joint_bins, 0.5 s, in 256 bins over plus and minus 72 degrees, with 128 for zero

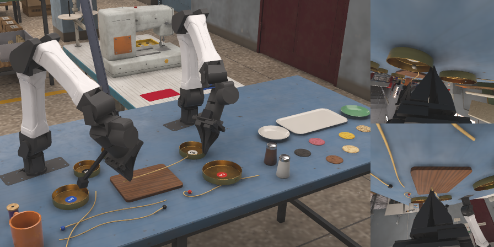R joints 18 5 117 47 53 -76, 339 -137 51, -5 62 -78, -99 -12 -3, 0. L joints 15 -12 144 22 59 -44, 301 175 21, 24 -59 -77, 92 40 -2, 2. Camera 1367 -749 782, -71 56 -43, 61 79 1

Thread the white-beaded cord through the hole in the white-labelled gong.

125 131 133 123 127 124 0 128 128 128 128 128 128 0
